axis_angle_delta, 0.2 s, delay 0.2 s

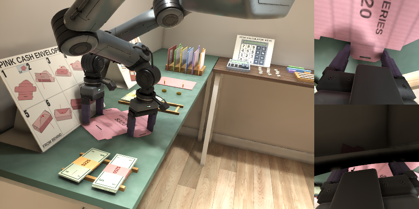R 495 41 17, -8 6 -100, 38 -92 -8, 94. L 295 -15 14, 8 1 -100, -20 -98 -2, 79. Base. Camera -310 694 489, 56 -74 -37, -77 -63 9

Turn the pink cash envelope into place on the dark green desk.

right position: -0.8 1.7 -0.1; rotation: 0.85 0.14 0.51 1.2; gripper: 9.4
left position: -0.8 2.1 -0.1; rotation: 0.14 -0.02 -0.99 3.6; gripper: 6.9
base: 0.0 0.0 0.0
